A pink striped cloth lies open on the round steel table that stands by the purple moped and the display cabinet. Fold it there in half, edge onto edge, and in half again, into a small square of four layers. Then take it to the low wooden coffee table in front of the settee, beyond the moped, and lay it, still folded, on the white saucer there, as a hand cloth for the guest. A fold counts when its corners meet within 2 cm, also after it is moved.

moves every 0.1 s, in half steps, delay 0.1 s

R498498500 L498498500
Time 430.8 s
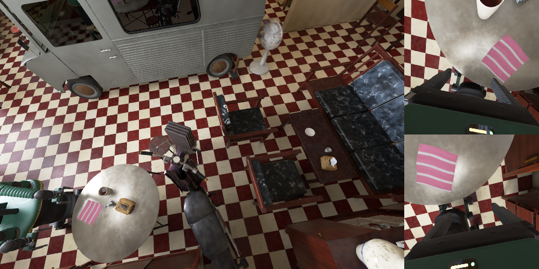C566 R146857170500600500517500401110e079748172 L164861253500600500516500401110e093760264

B501499494
B502495480
B503490463
R500498496 B504486450
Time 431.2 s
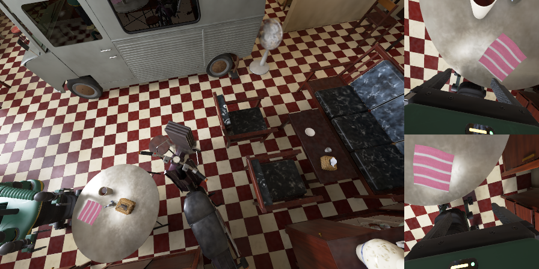C566 R144857166500600500512500401110e078748170 L166861248500600499512499401110e095760262

L498496494 B505485443
B504486444
B503488453
B503492468
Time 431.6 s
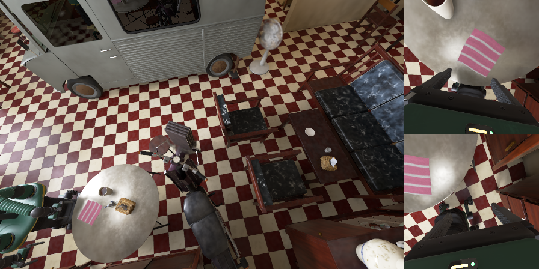C566 R136857140500600500494500400110e071748157 L172861217500600500494500400110e105760244

B502497486
hold
hold
hold
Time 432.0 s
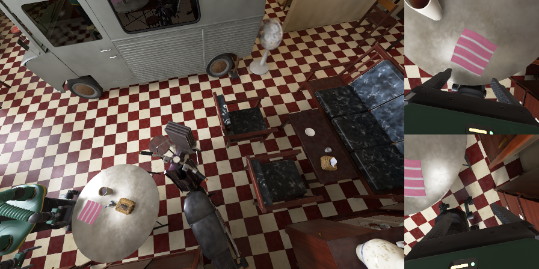C566 R135857138500600500492500400110e070748156 L172861214500600500491500400110e106760242

hold
hold
R513502520500490500460 L506502506500514500460
R529504541500478500460 L512504512500530500460
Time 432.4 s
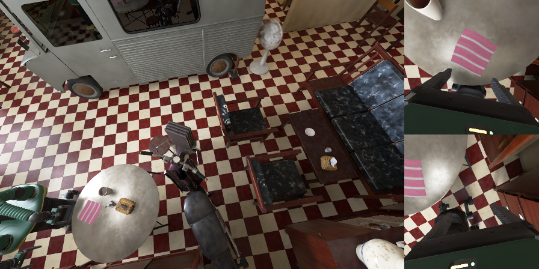C566 R135857138500600500492500400109e070748156 L172861214500600500490500400110e106760242

R536508551500474500460 L516508513500536500460
R536510551500474500460 L516508513500536500460
R536510551500474500460 L514510512500538500460
R536512551500476498472 L514510512500538500467
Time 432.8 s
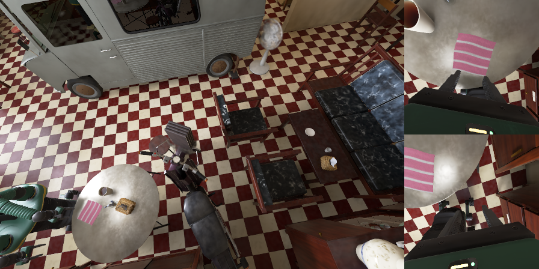C566 R144860150499600500514500401044e078750156 L176863217500600500461500408048e110762243

R536514553500476498500 L516512513498536498500
R538514553500474498500 L516514515498536498500
R538516553502474500500 L514514512500536500500
R536518551502474500500 L516516513500536500500
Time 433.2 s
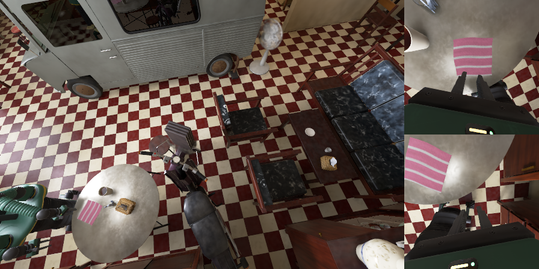C566 R151863160500600500530500405031e084752157 L179866219500600500440500420030e113764245

R536520549500476498500 L516518513500536500500
R536520551500476498500 L514518512500536500500
R536520551500474498500 L514518512500536498500
R534522549500474498500 L514520510500536498500
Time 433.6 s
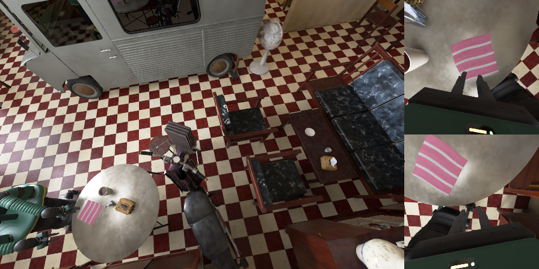C566 R159868171500600500547500412031e094756159 L183871222500600500421500439030e117767247

R532524547502476500500 L514522510500536500500
R532526545502476500500 L514522510500536500500
R533526543500474498500 L514524510500536500500
R531528543500474498500 L512526510500536498500
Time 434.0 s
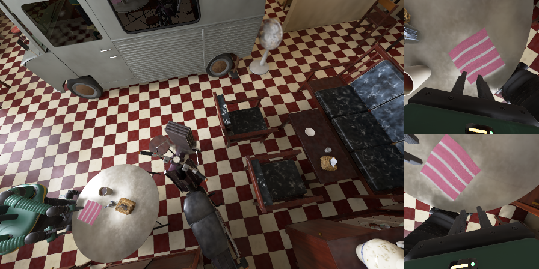C566 R167875182499600500564500424031e105763162 L186877224499600500406500465030e122771249

R529528539500474498500 L510526508500536498500
R527530537500476498500 L510528510500536500500
R525532535500476498500 L510528508500536500500
R523532533502474500500 L510530508500536500500
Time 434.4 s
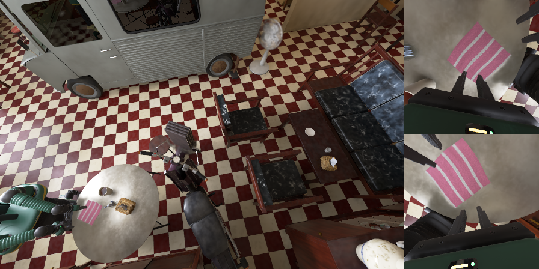C566 R173881189500600500576500435031e111768165 L189883226499600500401500488030e125774251

R521532529502474500500 L508530506500536498500
R519534527500476498500 L508532504500536498500
R517536523500476498500 L506532504500536500500
R513538520500476498500 L504534506498536500500
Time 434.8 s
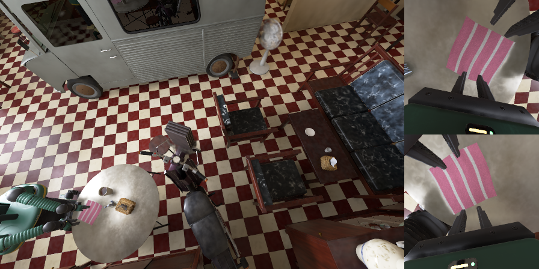C566 R177889195499600500587500451031e118776167 L191890227500600500401500515030e129779253

R511540516500478498500 L504536504498530500500
R508540512502482498500 L502536502500524498500
R504536506 L500532500
R502530502 L498528500500504500500
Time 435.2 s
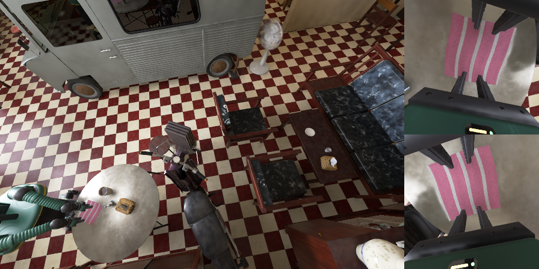C566 R180898198500600500593500464031e123783169 L192898228500600500406500535030e133784254

R500518502500500500500 L498516500
hold
L500496500
hold
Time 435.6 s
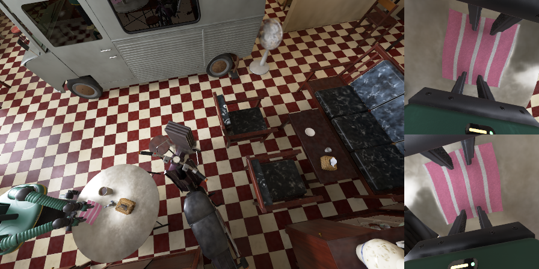C566 R180902199499600500593501464031e125786170 L192902228500600499407500536030e134786254

hold
hold
L498494500
R496494500
hold
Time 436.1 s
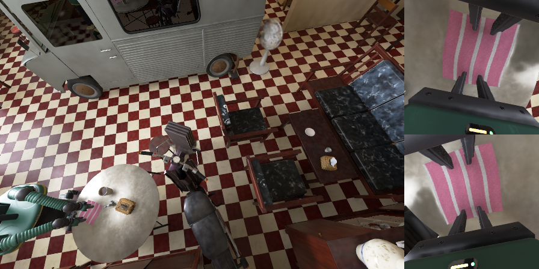C566 R180901199500600500593501464031e125786170 L192901228500600500407500536030e134786254

hold
hold
R498510500500498500500 L492510498
R496522500500496498500 L488522498502498498500
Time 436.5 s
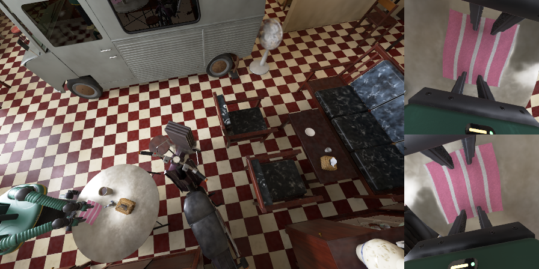C566 R180901199500600500593501464031e125786170 L192901228500600499407500536030e134786254

R496526500 L488526498502496498500
R496522500 L492520498
R496518500498498500500 L494516498
R498512500 L496512498
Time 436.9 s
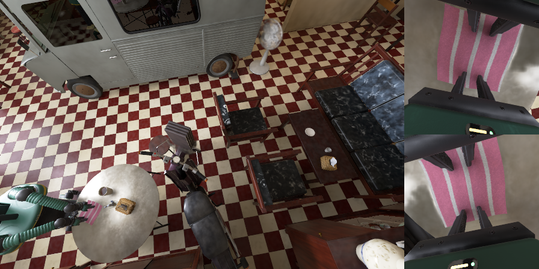C566 R179907199500600500594500466031e126788170 L190907228500600500406500534030e135788253

R500504500 L498506500
L498500500
hold
hold
R498502498 L498500500
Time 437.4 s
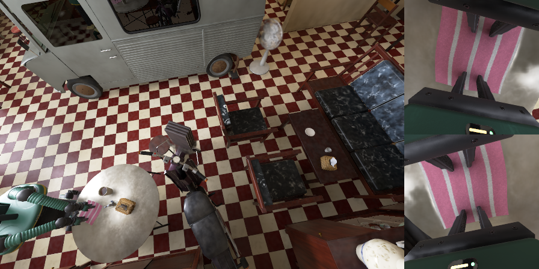C566 R179908199500600499594500466031e126789171 L189909228500600500406500534030e135789253

R498504498 L498502500
hold
hold
R498504500500500500497 L500502500500498500497
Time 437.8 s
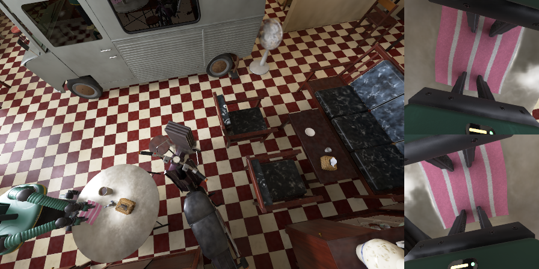C566 R179908199500600500594500466031e127790171 L189909228501600500406500534030e136789253

hold
R498504498500500500497 L498502500500500500497
hold
R498504498500500500497 L500502500500500500497
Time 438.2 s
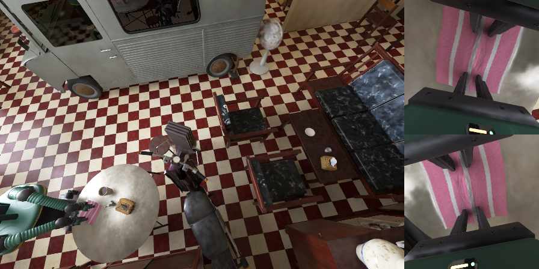C566 R179908199501600500594499466025e127790171 L189909228500600500406500534024e136789253

hold
R498504498500500500497 L500502500500500500497
hold
R498504498500500500497 L498502500500500500497
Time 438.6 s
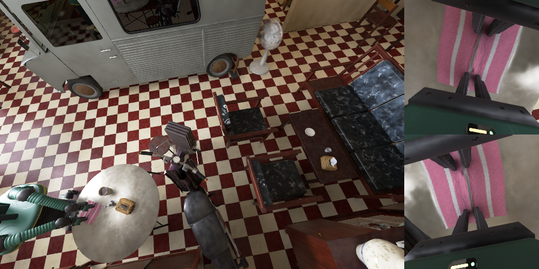C566 R179908199501600500594499467019e127789171 L189909228500600500406500534018e136789253

hold
R498504498500500500497 L498502500500500500497
hold
R498504498500500502497 L500502500500500500497
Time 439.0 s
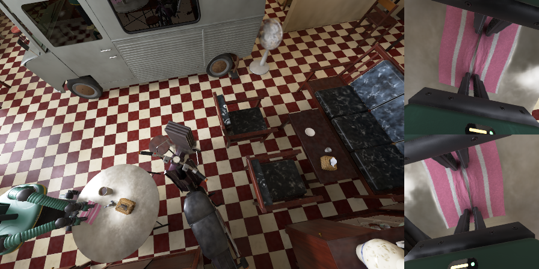C566 R179908199501600500594499467014e126789171 L189909228501600500406501533012e136789253

hold
R498504500500500500497 L500502500500500500497
hold
R498504498500500500497 L498502500502500500497
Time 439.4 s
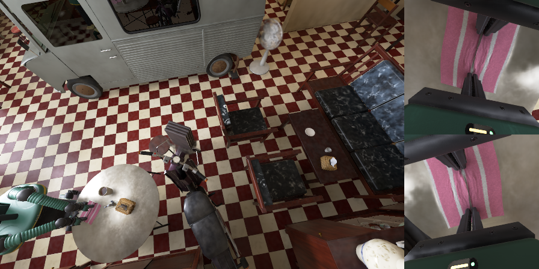C566 R179908199501600500594499466006e127790171 L189909228500600500406501533003e136789253

hold
hold
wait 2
R498504498498500500508 L500502502500500500508
hold
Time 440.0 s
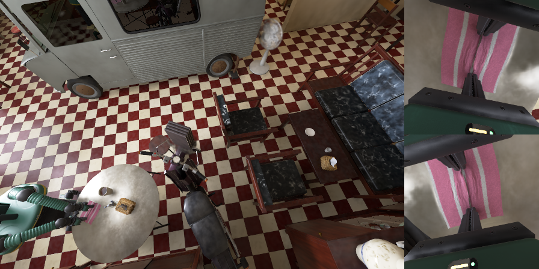C566 R180908199501600500594499466002e127789171 L189909228501600500406500533002e136789252

hold
hold
hold
Re506510488
R496506498500500502500e511514470
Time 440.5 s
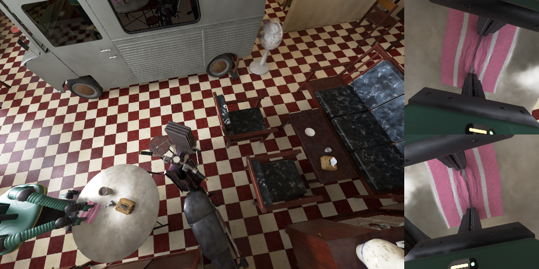C566 R180908199501600500594499467003e127790170 L189909228500600500406500533002e136789253

Re515520458
Re516524455
Re516530451
R498504498e514530452
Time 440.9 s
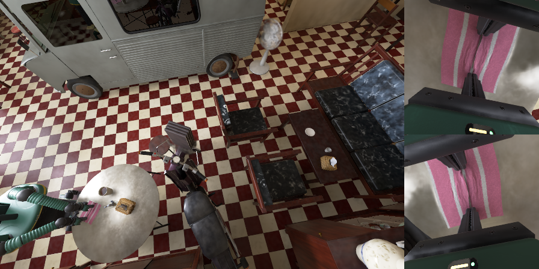C566 R179908199500600500594499467003e129793161 L189909228501600500406500533002e136789253

R502494498e509522466 L502492500
R506478496500500500500 L508476498
R512460494 L514458494
R516446493 L516446493
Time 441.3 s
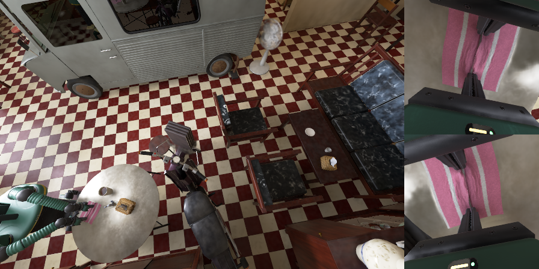C566 R180907199500600500594500467003e130795157 L190907227500600500406500533002e135788253

R522442491 L520442493
R524442491 L526442491
R526442489 L526444491
R526444489 L526444489
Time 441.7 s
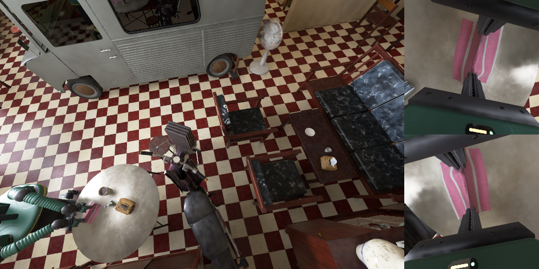C566 R185896197500600500594500467003e129792155 L195895226500600500406500533002e134786253

R514456494498500494500 L514456492498500494500
R498474500494500486500 L498474500494500486500
R480494507491500478500 L478494509491500478500
R464512513489500472500 L461510515489500472500
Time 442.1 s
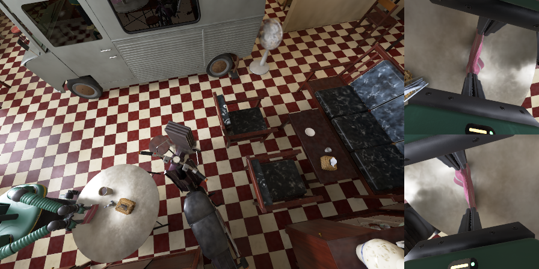C566 R188887196507600497594493467003e125784157 L198887225507600498406508533002e129778254

R451520516489500470500 L453518518491500470500
R447518516491500472500e465454543 L449518516491500472500
R449518516493500476500 L449520516491500476500
R451524516493500478500 L451524516491500478500
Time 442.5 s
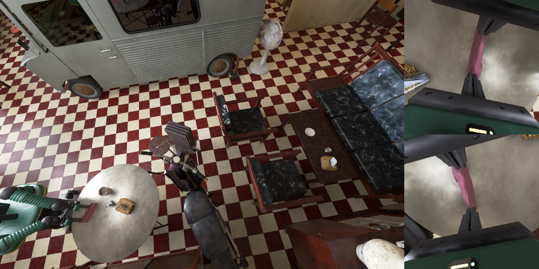C566 R179891199526596491591473468003e118775163 L190891228526596492409527532002e121769256

R453528514493500480500 L453528514493500480500
R455530514493502482500e486500560 L456530512495500482500
R462530513493502484500e496510546 L462530511497500484500
R468530509494500486500 L468528509496500488500
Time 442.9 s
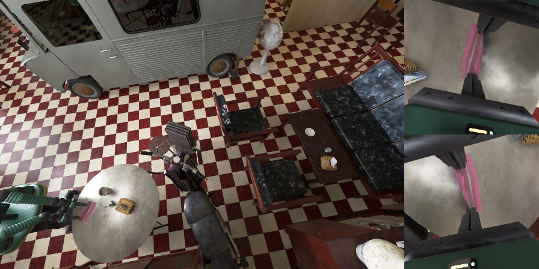C566 R170897202540591486586458470003e113772176 L180897231540591486415542530002e117766249

R476526507496500490500 L476524507496500490500
R480520507498500494500 L482520507498500492500
R488512504 L488512504
R494504500500500498500 L494504500
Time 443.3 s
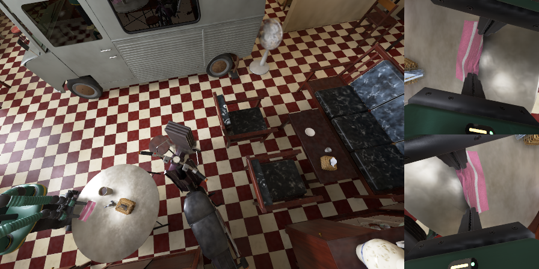C566 R164903204547587484582450472003e113775183 L174903233547587484418550529002e118769242

hold
hold
R498496500500500500518 L500496500500500500518
hold
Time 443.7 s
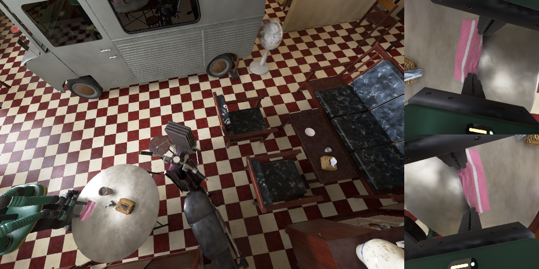C566 R164904205548586484582450472003e113776184 L174904233547587484418550529002e119769241

hold
hold
hold
Le507500524
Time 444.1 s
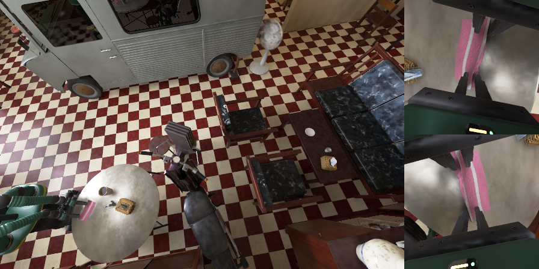C566 R164904205547586484582450472021e113776184 L174903233547587484418550529020e119769241

Le512500550
L498498500e512502560
Le512504562
Le512506562
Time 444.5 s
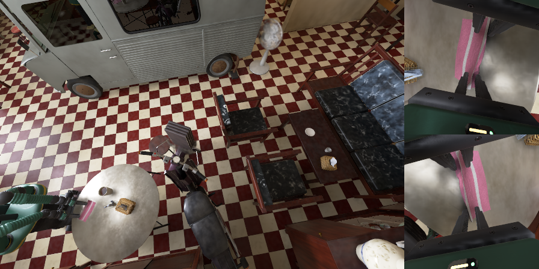C566 R164904205547586484582450472021e113776184 L174904233547587484418550529020e120769249

Le510508562
Le510512562
Le510516564
Le510520566
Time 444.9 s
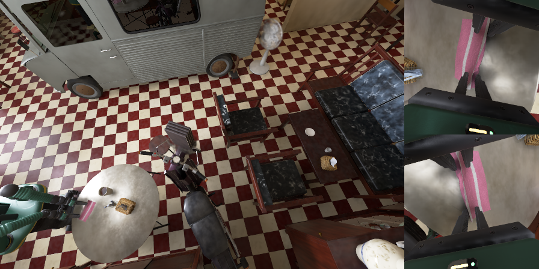C566 R164904205547587484582450472021e113776184 L174904233547587484418550529020e122771262

Le508526570
R494492494500502500500 L496492498e502524566
R475474477502506500500 L486476498498496500500e487498534
R457458461504510502500 L476462493498490502500e474470495
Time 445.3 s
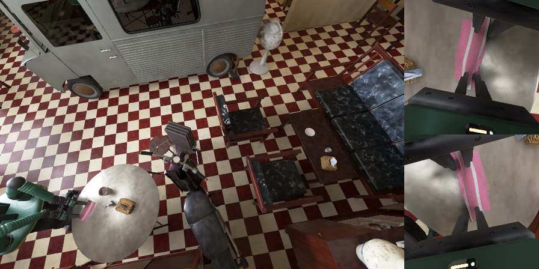C566 R163903204547587483582450471021e113775183 L174903233547587485418550529020e123775276

R458456453506518504500 L476462487496480506500
R466462451510526506500 L483472481496470510500
R474466449510528506500 L489480480496466510500
R476466445510530508500 L491482476496466510500
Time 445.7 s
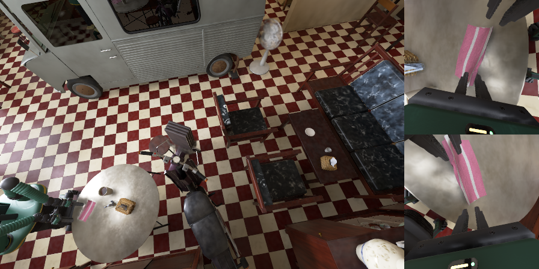C566 R155895196543588482578454459021e106766177 L169897231545588489413547516020e118768271

R476464443510530508500 L491484472496466510500
R478464439512530506500 L493484468496464512500
R480464435512528506500 L493486466496464512500
R480464433510528508500 L493490464494466510500
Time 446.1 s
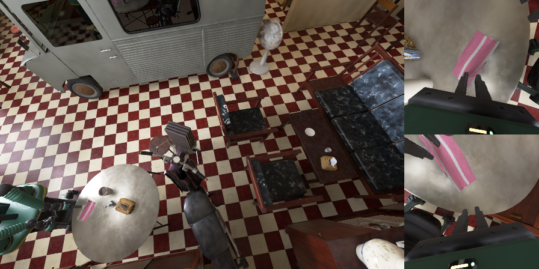C566 R151888184534592481570461439021e098759168 L168894226541591496409540491020e115764260

R482464433510530508500 L495492462494466510500
R484466433510530508500 L497494464496464510500
R484466433510528508500 L495496462496466512500
R484466433510528508500 L497498462494466512500
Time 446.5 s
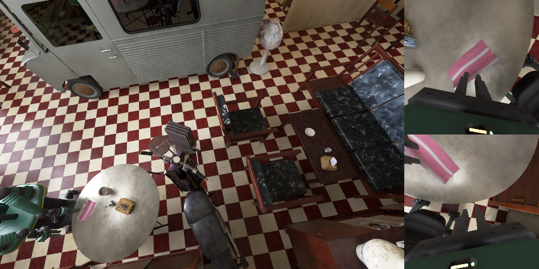C566 R147881169525595482557470423021e089753160 L167892218534594502412533466020e117766255

R486466435510530506500 L497500462494466510500
R488468438510530506500 L497502462496466510500
R490468440510528508500 L499504462496466510500
R492470442510528508500 L499506464494466510500
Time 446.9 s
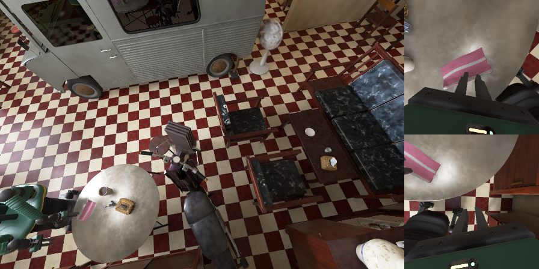C566 R144874154516598486538481409021e080750154 L167893208524597507423523441020e123772251

R492472446510530506500 L501506468494466510500
R492472450510530506500 L501508470494466510500
R493472456510528508500 L501510474496466510500
R493476462510528508500 L501512476496466510500e524534493
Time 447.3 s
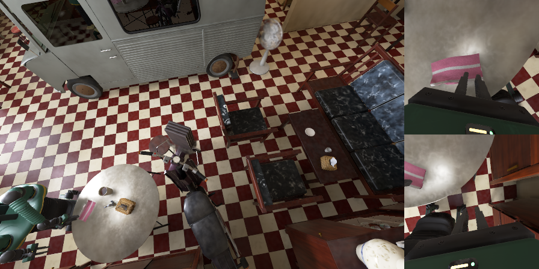C566 R143869143509599490521489403021e078750152 L167895202516598508437516424020e127776248

R495480468510528506500 L501512480494466510500
R495480474510528506500 L501514484494466510500
R497480482508526506500 L500518490496470508500
R498484488508520506500 L500518494496476506500
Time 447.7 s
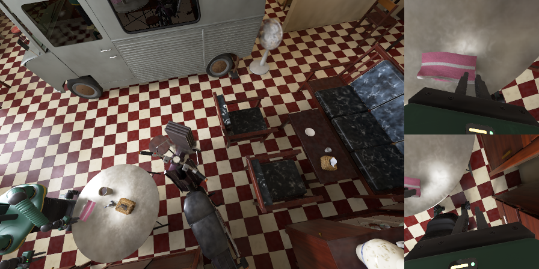C566 R142864136502600497500497400021e078751149 L168898197506600507457509410020e131783247

R498490494504512502500 L498510498496486504500
hold
hold
hold
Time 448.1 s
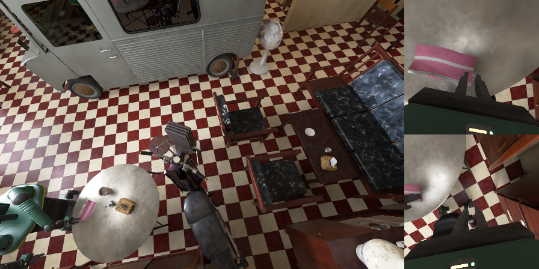C566 R142863134500600500490500400021e078751148 L168901196502600505468505406020e133786247

hold
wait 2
R500496504 L500498502
hold
hold
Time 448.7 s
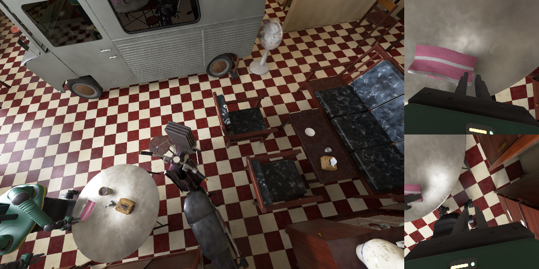C566 R143863135500600500491500400021e079751148 L168901196502600505467505406020e133786247

hold
L503492516500502500540
L509488532500502500540
L514488547498502502540
L516488553496504502540
